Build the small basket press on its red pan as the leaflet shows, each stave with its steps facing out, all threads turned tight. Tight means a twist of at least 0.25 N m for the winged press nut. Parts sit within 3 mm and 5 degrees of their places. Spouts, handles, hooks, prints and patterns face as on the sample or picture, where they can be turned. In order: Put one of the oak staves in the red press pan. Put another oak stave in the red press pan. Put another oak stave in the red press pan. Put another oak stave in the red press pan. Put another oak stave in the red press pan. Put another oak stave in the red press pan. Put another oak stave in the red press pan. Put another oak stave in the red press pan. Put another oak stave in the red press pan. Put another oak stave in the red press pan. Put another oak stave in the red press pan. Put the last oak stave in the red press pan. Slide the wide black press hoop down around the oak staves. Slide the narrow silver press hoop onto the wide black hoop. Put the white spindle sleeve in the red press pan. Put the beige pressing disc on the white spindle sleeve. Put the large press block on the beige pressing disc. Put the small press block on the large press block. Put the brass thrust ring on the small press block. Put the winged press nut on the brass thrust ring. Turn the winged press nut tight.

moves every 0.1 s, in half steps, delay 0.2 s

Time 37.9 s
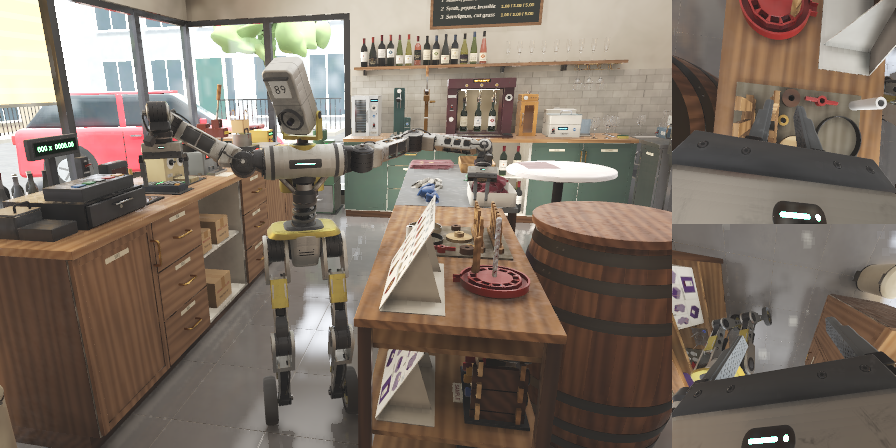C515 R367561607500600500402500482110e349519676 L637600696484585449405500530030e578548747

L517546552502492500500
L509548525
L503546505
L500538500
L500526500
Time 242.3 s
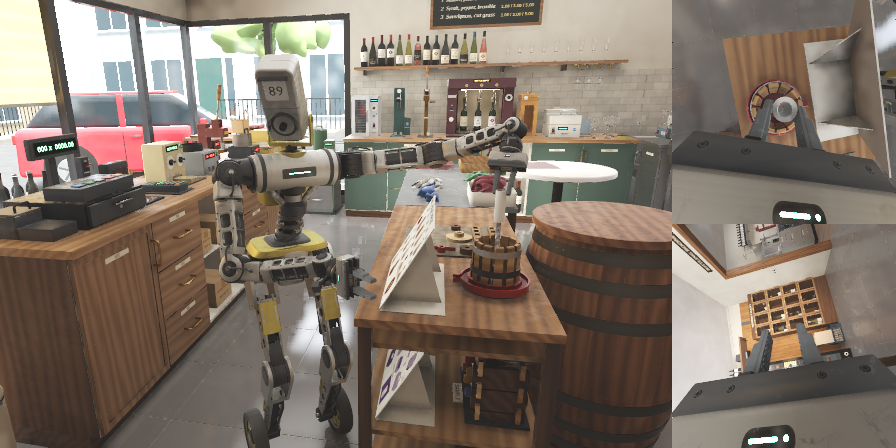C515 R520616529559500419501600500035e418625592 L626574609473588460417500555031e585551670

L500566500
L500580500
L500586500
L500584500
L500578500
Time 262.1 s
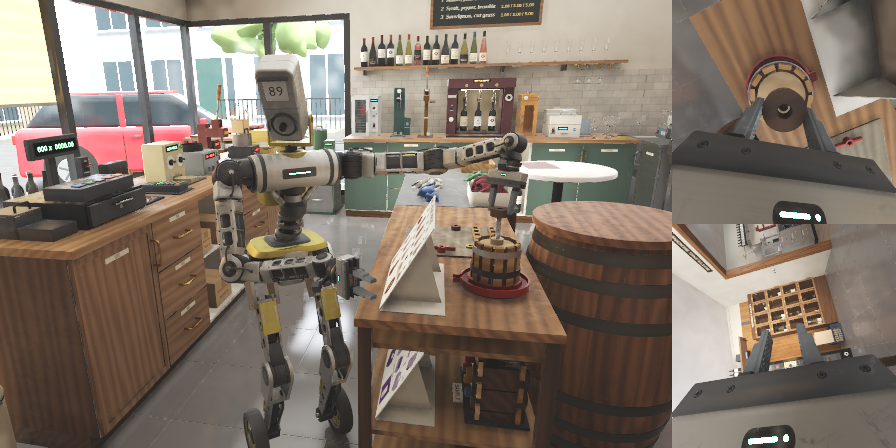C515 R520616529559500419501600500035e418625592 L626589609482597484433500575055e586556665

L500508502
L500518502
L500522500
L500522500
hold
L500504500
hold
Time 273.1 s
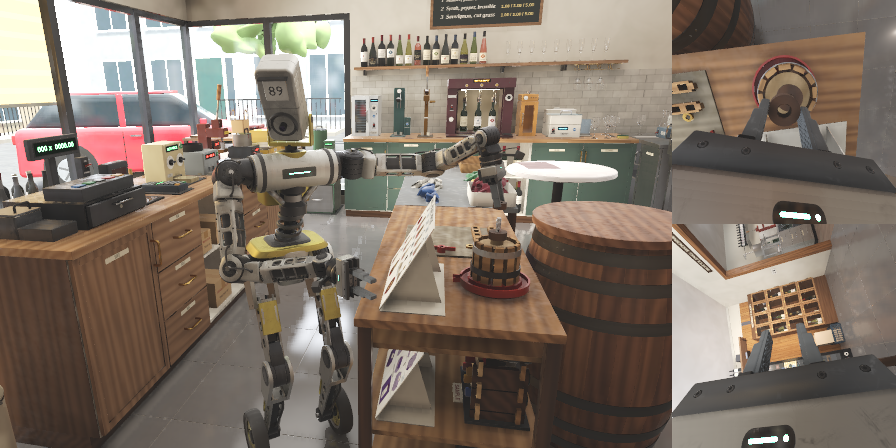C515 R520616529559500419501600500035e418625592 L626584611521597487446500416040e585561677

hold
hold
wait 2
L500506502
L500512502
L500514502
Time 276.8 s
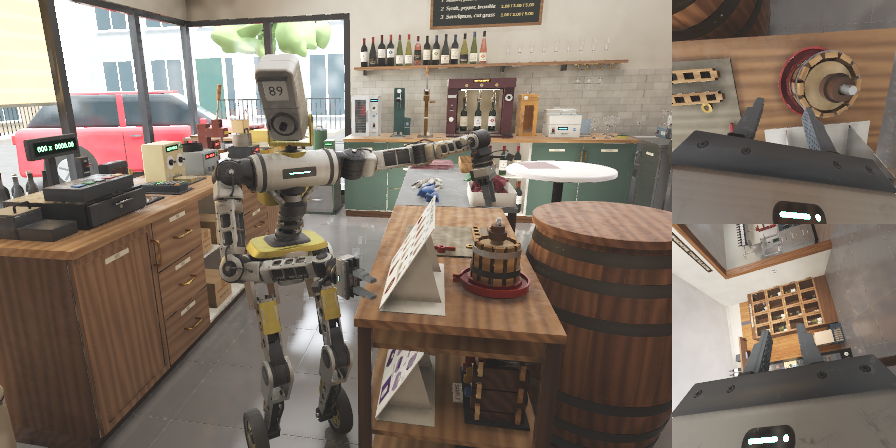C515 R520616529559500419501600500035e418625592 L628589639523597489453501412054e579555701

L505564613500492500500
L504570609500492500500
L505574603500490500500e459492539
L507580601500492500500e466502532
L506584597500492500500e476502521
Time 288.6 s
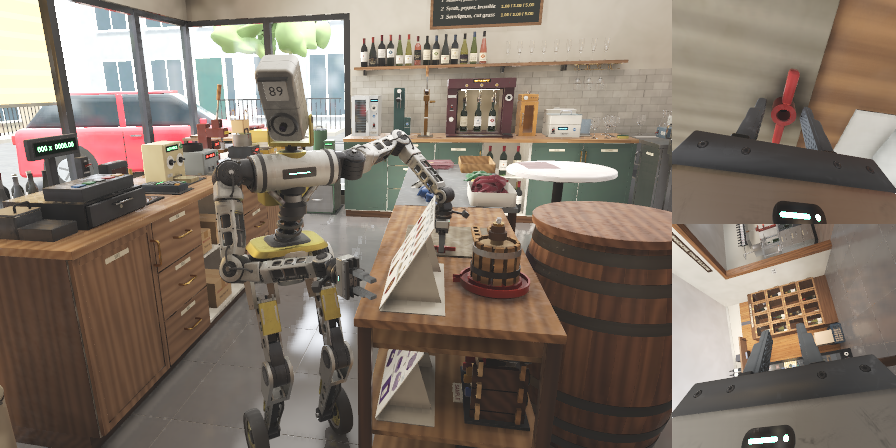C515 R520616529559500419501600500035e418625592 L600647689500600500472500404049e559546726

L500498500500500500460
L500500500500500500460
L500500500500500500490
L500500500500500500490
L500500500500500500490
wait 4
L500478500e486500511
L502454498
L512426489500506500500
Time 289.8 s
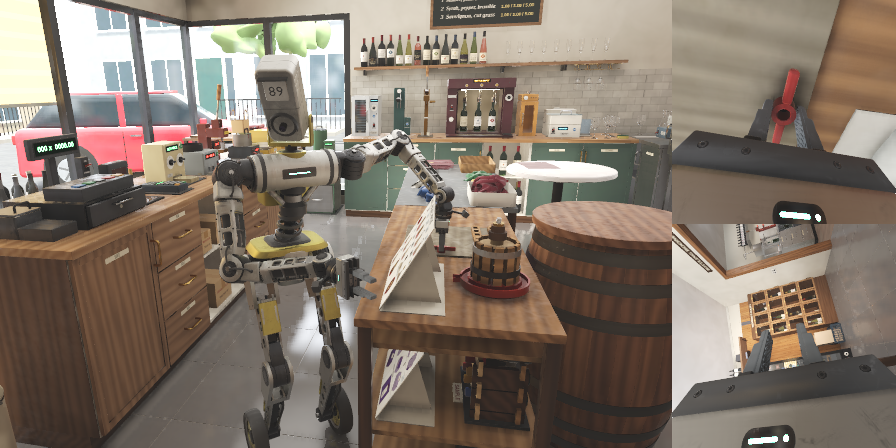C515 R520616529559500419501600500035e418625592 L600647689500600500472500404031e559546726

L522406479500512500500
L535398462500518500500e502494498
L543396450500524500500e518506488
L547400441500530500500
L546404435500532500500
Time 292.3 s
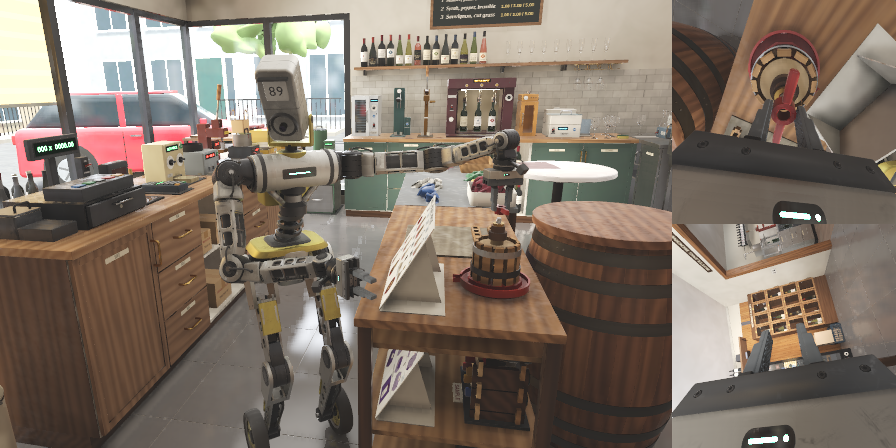C515 R520616529559500419501600500035e418625592 L626588608500600500400500491031e585555664

hold
hold
L498504500
L498508500
L498510500
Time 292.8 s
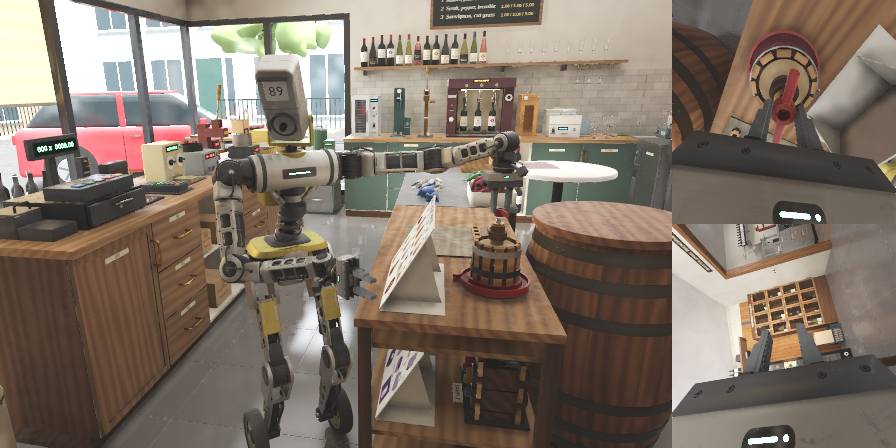C515 R520616529559500419501600500035e418625592 L626589608500600500400500491031e585555664

L498510500
hold
hold
L498504500500514500500
L498504500500526500500
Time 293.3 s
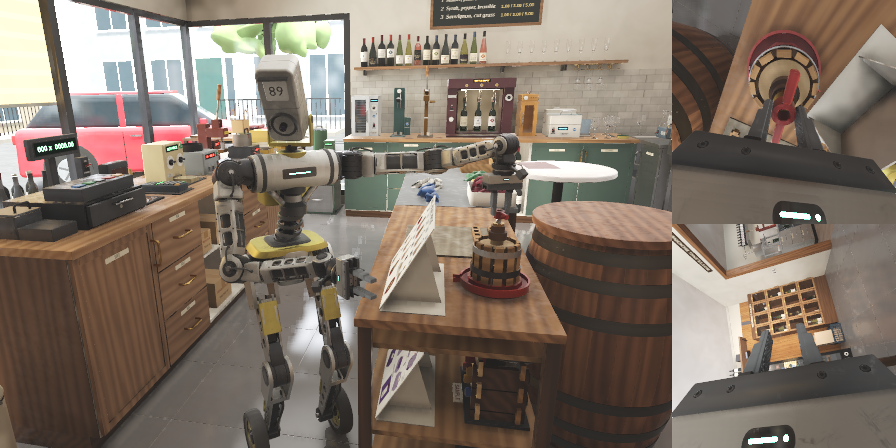C515 R520616529559500419501600500035e418625592 L626590608500600500400500491031e586556665

L498504500500534500500
L498504500500540500500
L496504501500544500500
L496504501500548500500
L498504500500552500500
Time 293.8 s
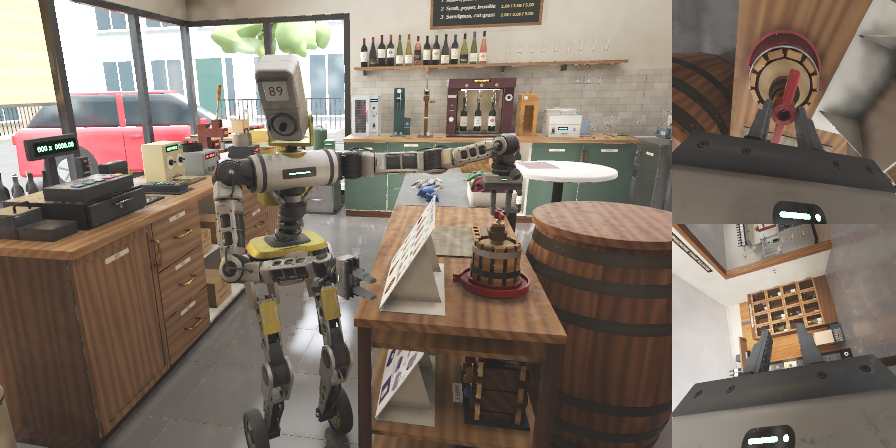C515 R520616529559500419501600500035e418625592 L626590608500600500402500519031e586556665

L498504500500552500500
L498504500500552500500
L498504500500550500500
L498504500500546500500
L498502500500544500500
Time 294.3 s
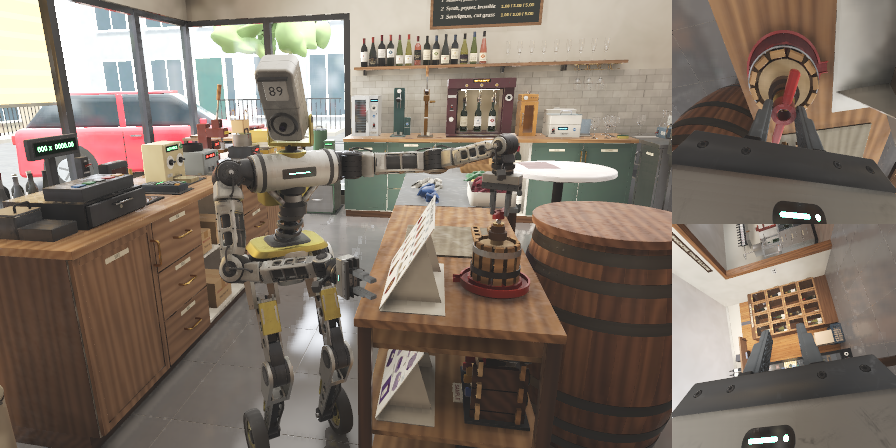C515 R520616529559500419501600500035e418625592 L625591608500600500421500561031e586556665

L498502500500538500500
L498502500500530500500
L498502500500518500500
hold
hold
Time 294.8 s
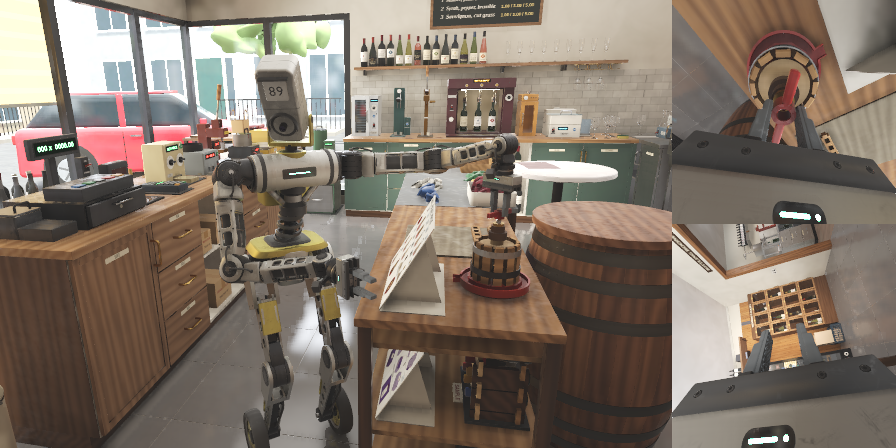C515 R520616529559500419501600500035e418625592 L625591609500600500446500584031e586556665

L500498500
hold
hold
hold
L500500500500500500513
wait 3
L500498500
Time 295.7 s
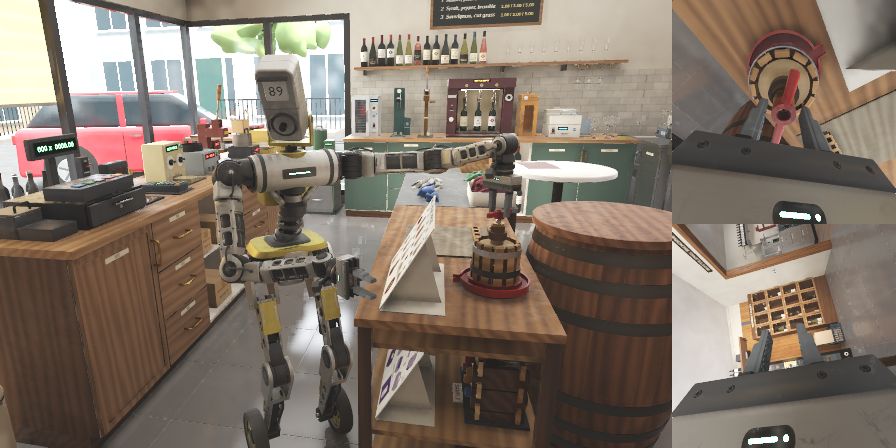C515 R520616529559500419501600500035e418625592 L625591609500600500447500585044e586556665

L498486500
L498468498500500500484
L498462490500492500500
L498466480500482500460
L495478466500468500472
L493490457500458500500
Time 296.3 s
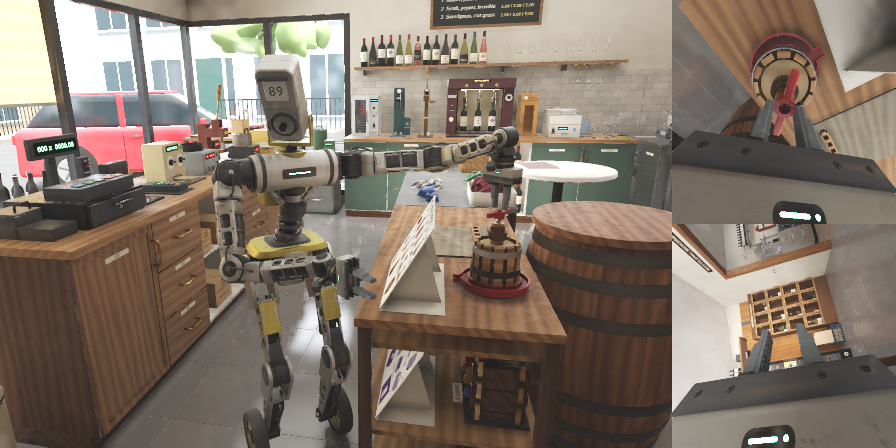C515 R520616529559500419501600500035e418625592 L625584607500600500443500582014e585554663

L493508458500460500500
L495522468500468500500
L498534482500482500500
L499538494
L500526500
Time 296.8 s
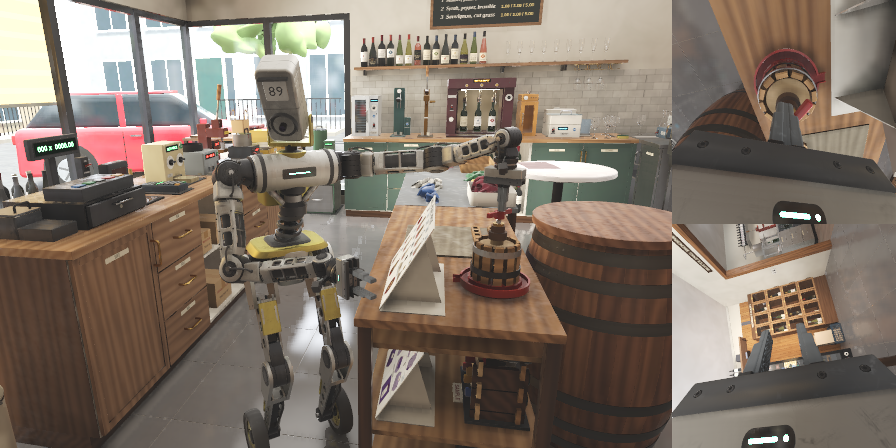C515 R520616529559500419501600500035e418625592 L623585598500600500420500560000e584553654

L500510500500500500500
hold
L500500500
hold
hold
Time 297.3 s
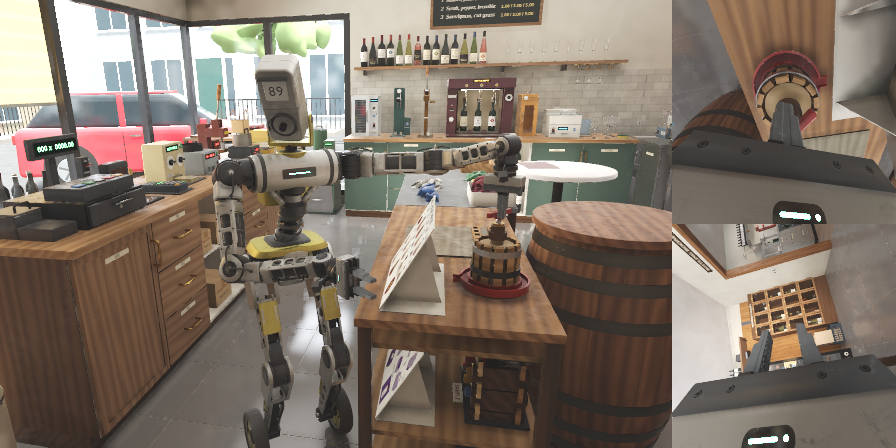C515 R520616529559500419501600500035e418625592 L623590597500600500419500559000e584555654

L483500506
L466500515
L459500537
L461500557
L483500575
L511500582
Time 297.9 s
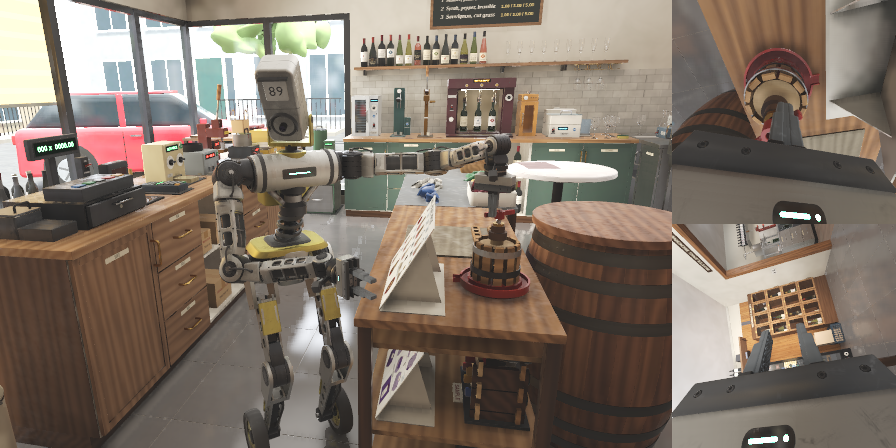C515 R520616529559500419501600500035e418625592 L616590603500600500419500559000e585557662

L545502568
L571502545
L583502507
L580502471
L555502442
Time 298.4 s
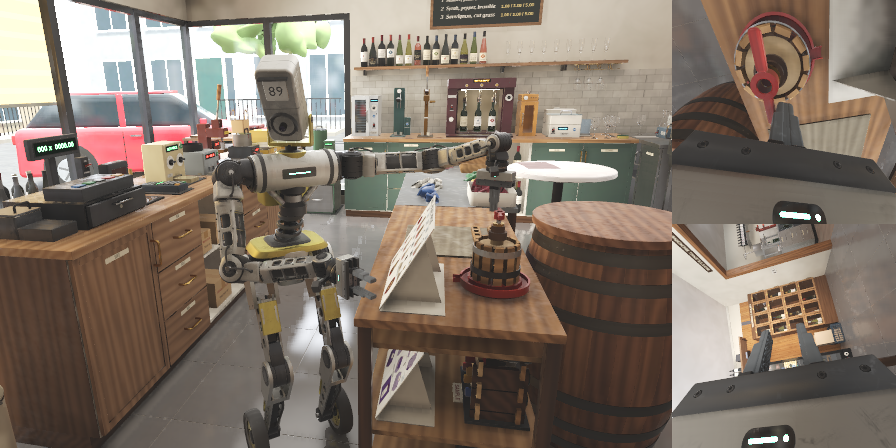C515 R520616529559500419501600500035e418625592 L626590619500600500419500559000e586557676

L526502421
L489500417
L455500423
L433500453
L422500488
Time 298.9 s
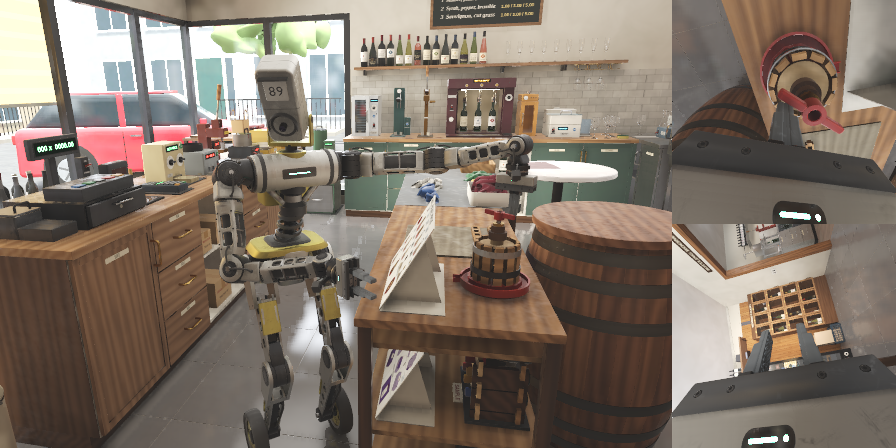C515 R520616529559500419501600500035e418625592 L633591602499600500419499559000e583553651

L426502528
L437502558
L469502578
L506500587
L544500573
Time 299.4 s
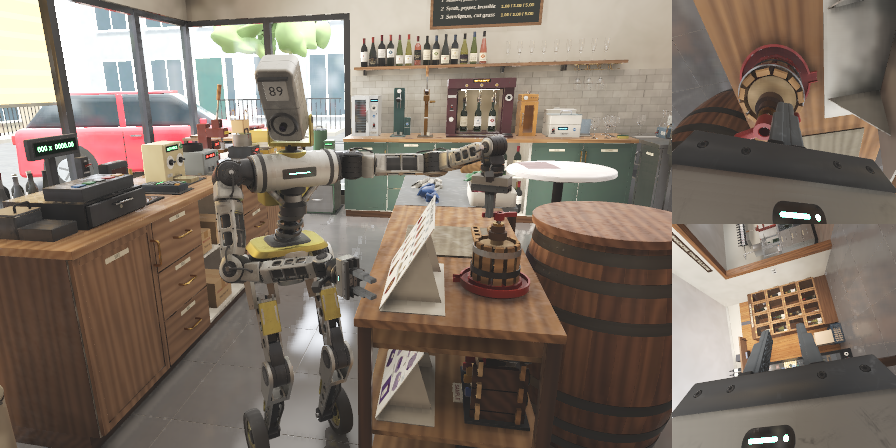C515 R520616529559500419501600500035e418625592 L615591606501600500420501559000e586558666

L571502548
L582502510
L580502473
L557502441
L528502419
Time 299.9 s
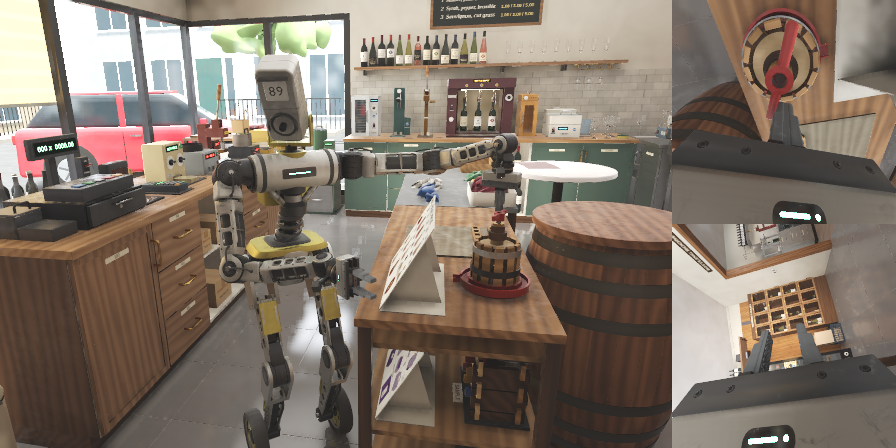C515 R520616529559500419501600500035e418625592 L631591618499600500419500559000e586558672

L491500416
L456500425
L433502453
L419502486
L423500524
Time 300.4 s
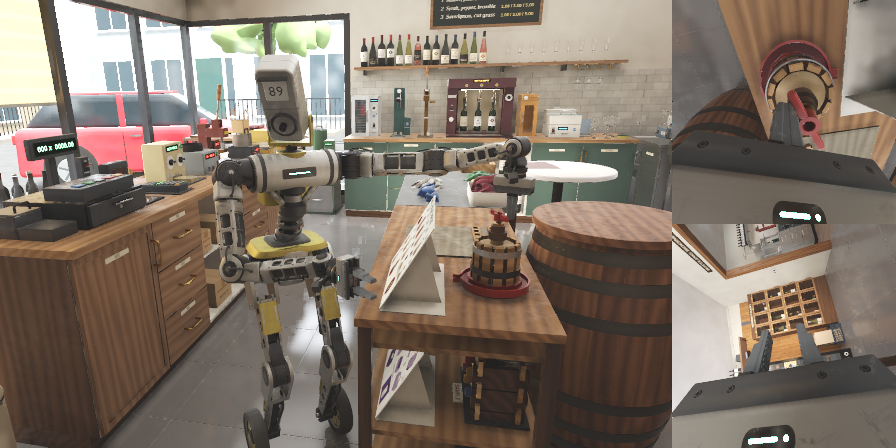C515 R520616529559500419501600500035e418625592 L629592599500600500419500559000e583555650

L440500557e510508596
L469500578
L505502585
L542502573
L569502547
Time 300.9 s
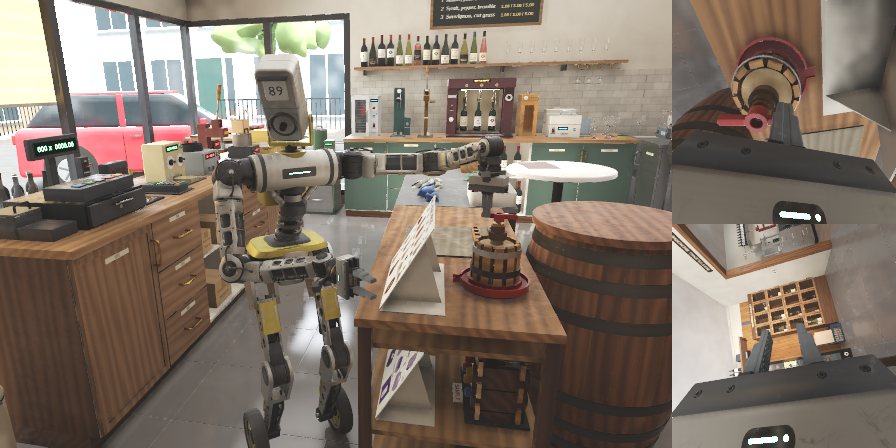C515 R520616529559500419501600500035e418625592 L616592611501600500419501559000e586559671

L568502525
L539502508
hold
hold
hold
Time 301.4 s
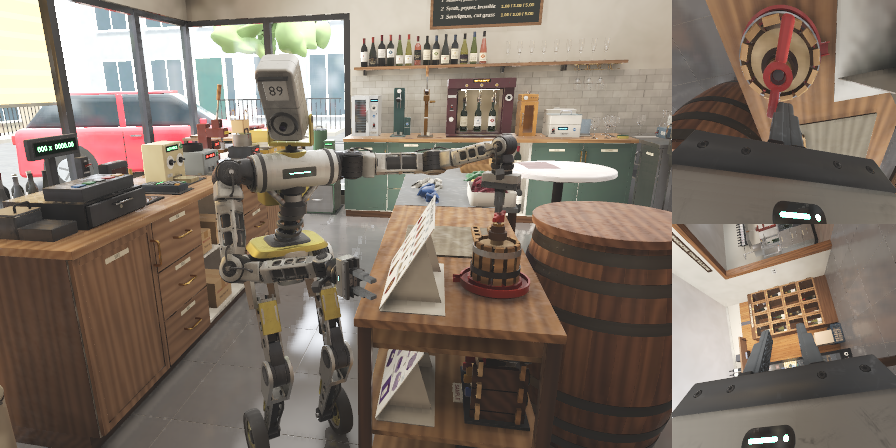C515 R520616529559500419501600500035e418625592 L629592620499600500419500559000e586558674

L528500476
L553500450
L540500426
L511500416
L474500422
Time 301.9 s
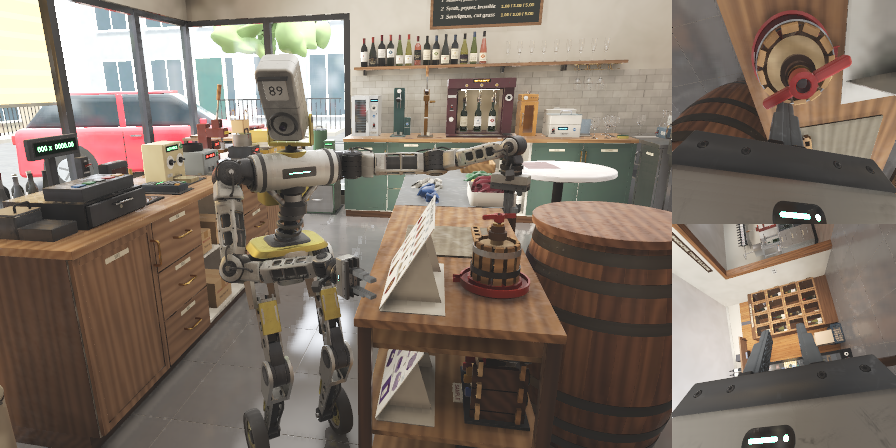C515 R520616529559500419501600500035e418625592 L635592613499600500419499559000e585557664

L444500436
L426502470
L418502507
L430502545
L452500573
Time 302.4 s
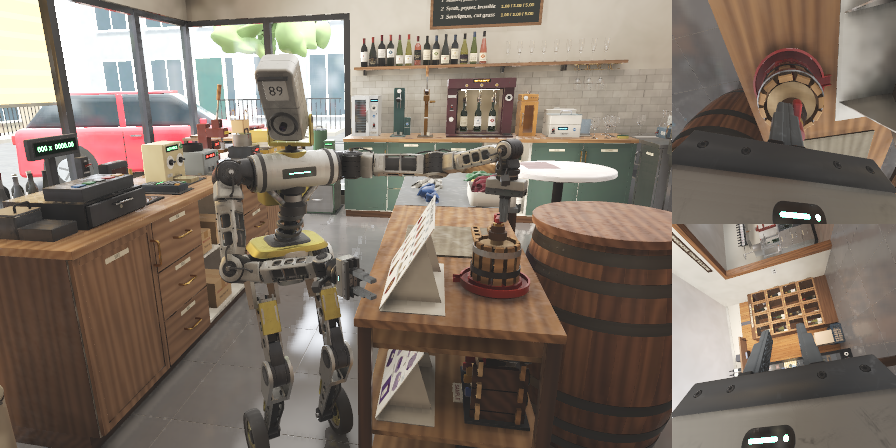C515 R520616529559500419501600500035e418625592 L623593598500600500419500559000e584557654

L491500584
L527502582
L559502559
L582502530
L582502489
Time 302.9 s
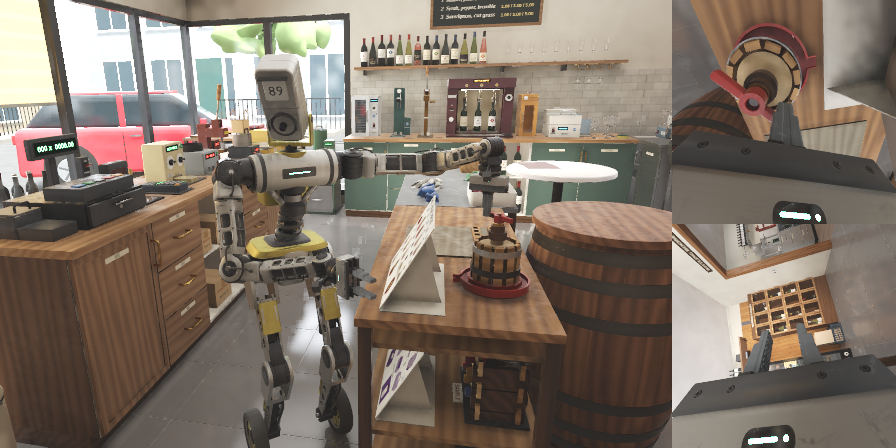C515 R520616529559500419501600500035e418625592 L619593617500600500419500559000e585560676

L569502457
L544500438
L516500427
L494500432
L483500446
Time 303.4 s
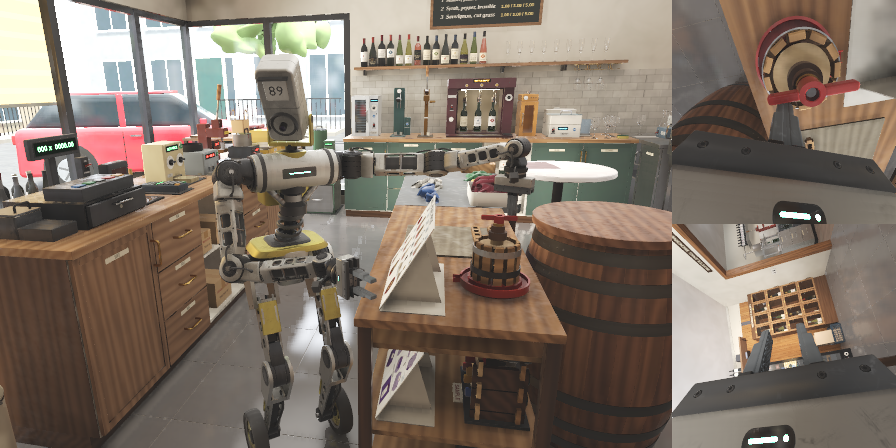C515 R520616529559500419501600500035e418625592 L636593609499600500419499559000e585557658

L483500469
L491500486
L497500496
hold
hold
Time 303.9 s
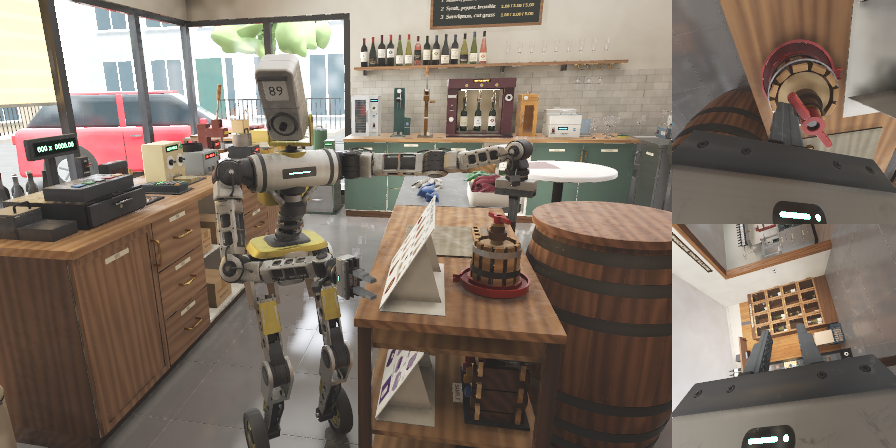C515 R520616529559500419501600500035e418625592 L633593600500600500419500559000e582555648

L503484504
L503470505500500500529
L495466513
L484472522500498500540
L474482530500498500540
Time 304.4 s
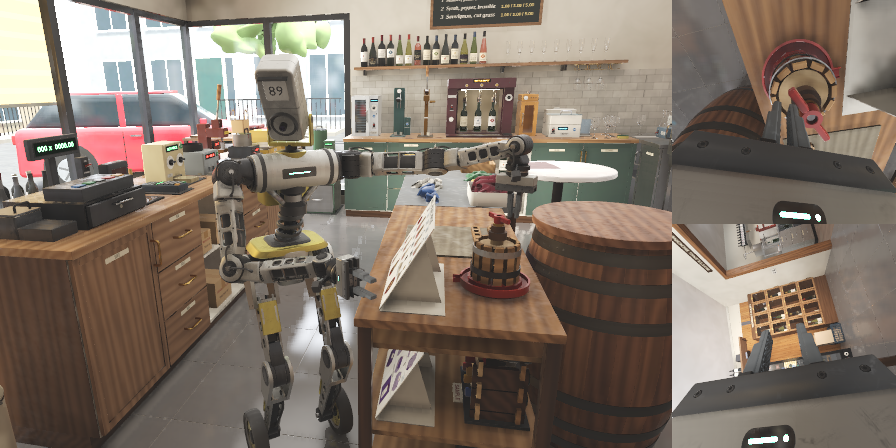C515 R520616529559500419501600500035e418625592 L633589600500600500419500559024e582554648

L464496534500498500521
L469512529
L481520516
L491514506
hold
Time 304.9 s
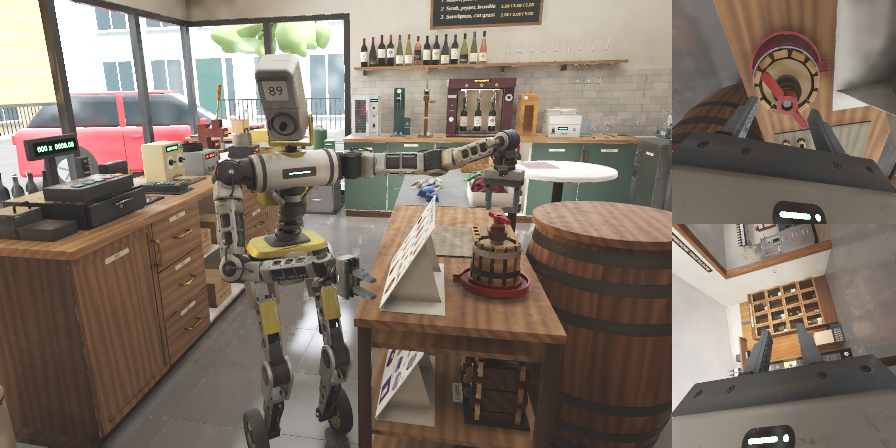C515 R520616529559500419501600500035e418625592 L626588608501600500419501558070e585557662

hold
hold
L498506500500508500500
L498512500500512500500
L498520500500510500500
L498524500
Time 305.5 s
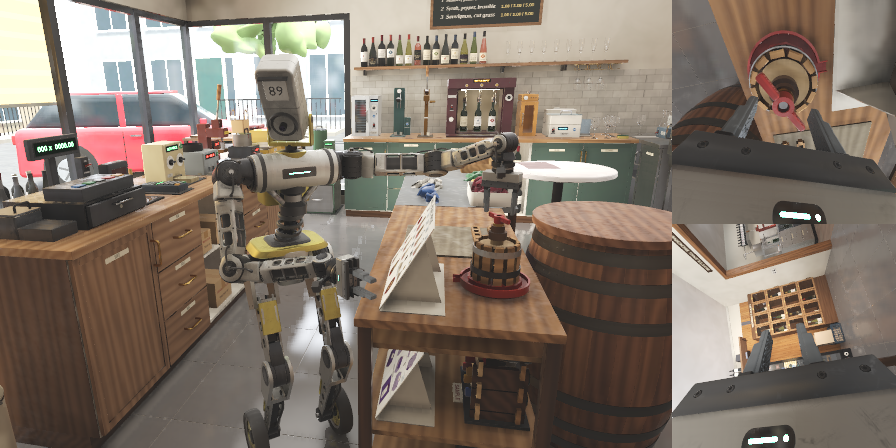C515 R520616529559500419501600500035e418625592 L625589608500600500420500560070e585558664

L500516500
hold
L500500500
hold
L500500500500502500500
L500500500500512500500
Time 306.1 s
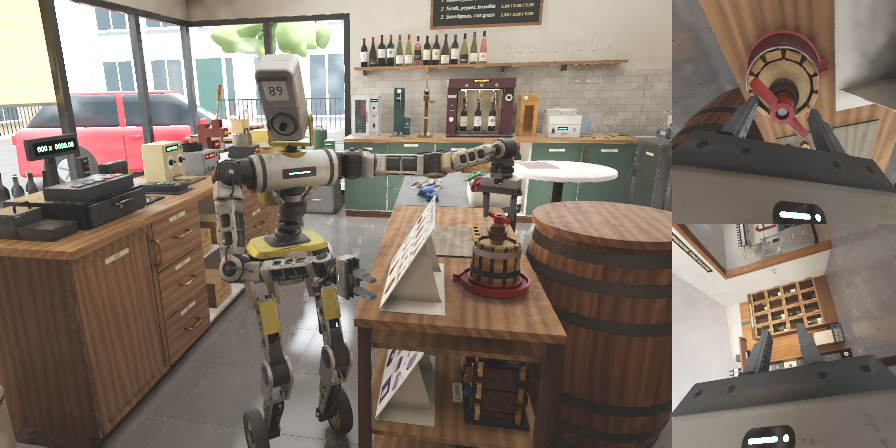C515 R520616529559500419501600500035e418625592 L625593608500600500423500563070e586560665

L500500500500522500500
L500500500500530500500
L500500500500534500500
L500500500500536500500
L500500500500536500500
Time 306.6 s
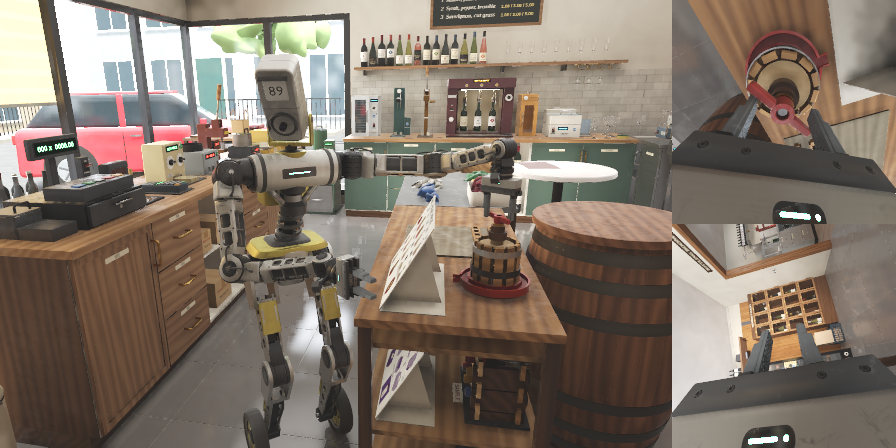C515 R520616529559500419501600500035e418625592 L625594609500600500433500574071e586560665

L500500500500532500500
L498500498500528500500
L498500498500524500500
L496500499500520502500
L495500497500520502500
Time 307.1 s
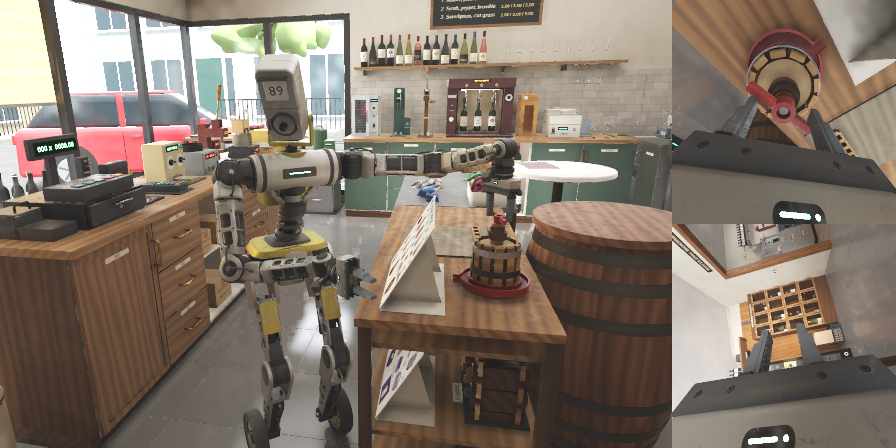C515 R520616529559500419501600500035e418625592 L625594609500600500459501591071e586559666

L493500497500520502500
L493500497500520500500
L493500497500520500500
L493500497500518502500
L498498500500496500500
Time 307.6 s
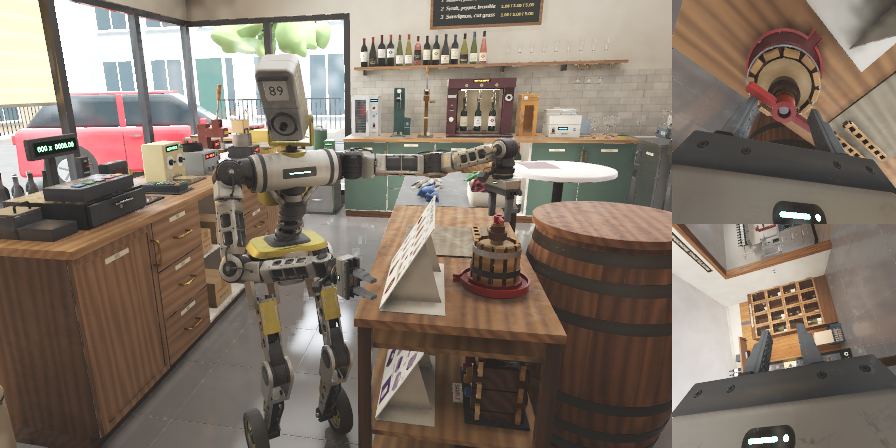C515 R520616529559500419501600500035e418625592 L626594609501600500474501597071e586559666

hold
hold
hold
hold
L500476500500488500500
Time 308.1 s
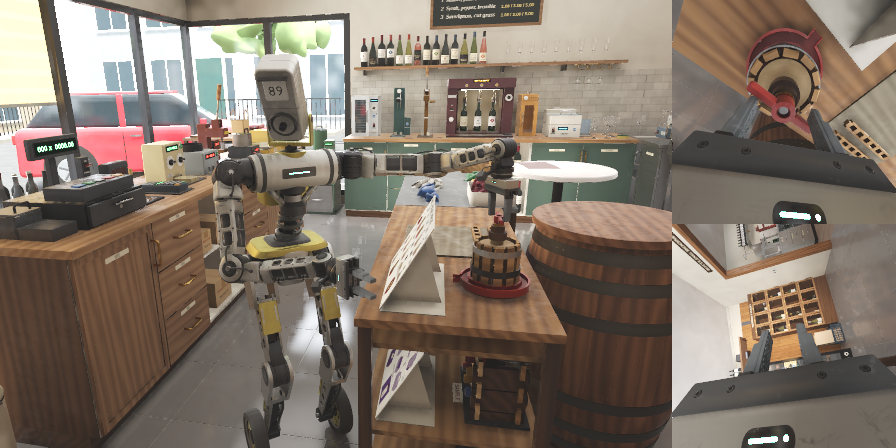C515 R520616529559500419501600500035e418625592 L625593609501600499475501597071e586559666

L500448500500476500500
L500424500500482500500
L500416500e497456474
L500426498e493448485
L500444500e494452489
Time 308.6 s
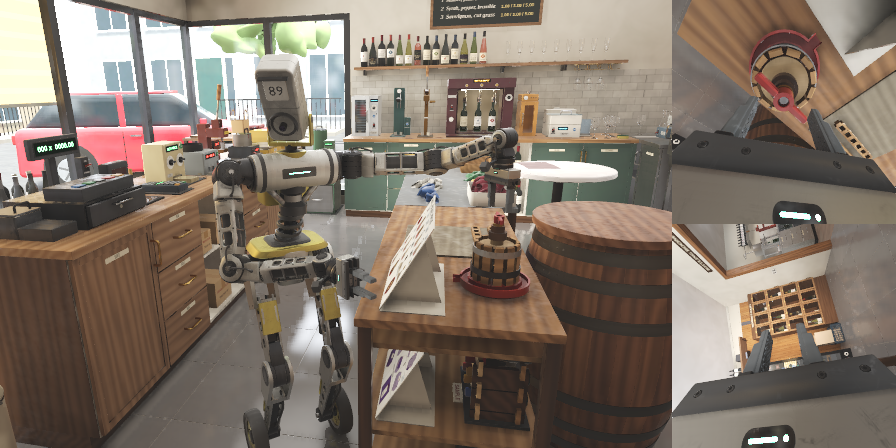C515 R520616529559500419501600500035e418625592 L626583609501600499464501593070e585556663

L500470502e495472497
hold
L500500500
hold
hold
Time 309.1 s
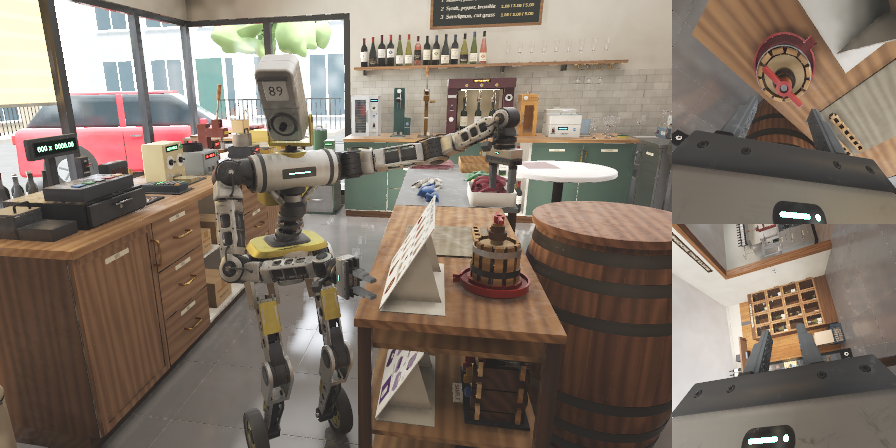C515 R520616529559500419501600500035e418625592 L625571609501600499464501593070e584546660

hold
hold
hold
hold
hold
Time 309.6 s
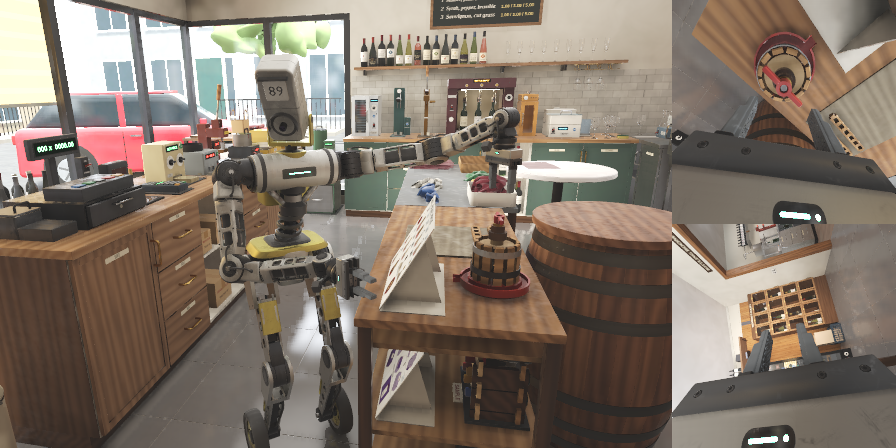C515 R520616529559500419501600500035e418625592 L625571609501600500464501593070e584546660

hold
hold
hold
hold
hold
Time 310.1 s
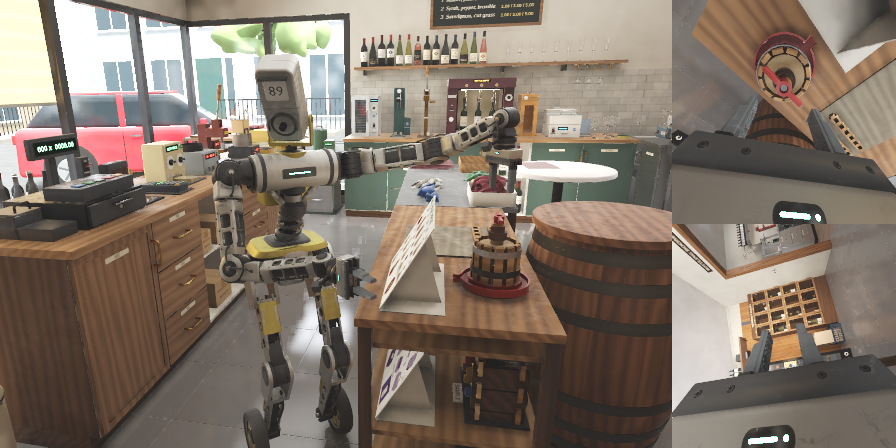C515 R520616529559500419501600500035e418625592 L625571609501600500464501593070e584546660

done
